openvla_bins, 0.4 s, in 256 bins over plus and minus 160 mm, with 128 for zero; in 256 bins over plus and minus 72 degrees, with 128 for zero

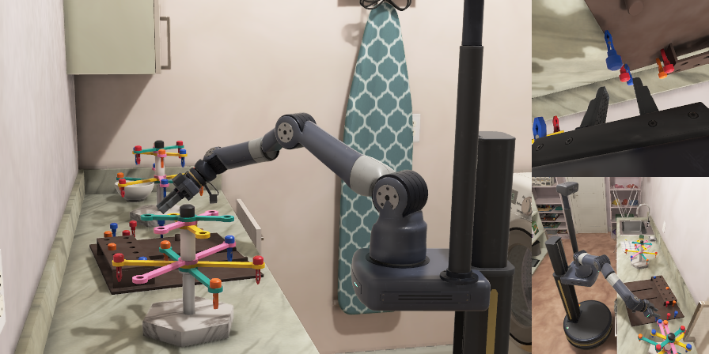R -319 94 2260, -75 65 -12, 30 18 -94, 38. Base. Camera 633, 0 -98 -19

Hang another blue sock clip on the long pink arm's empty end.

129 132 128 128 128 128 88 128 128 128
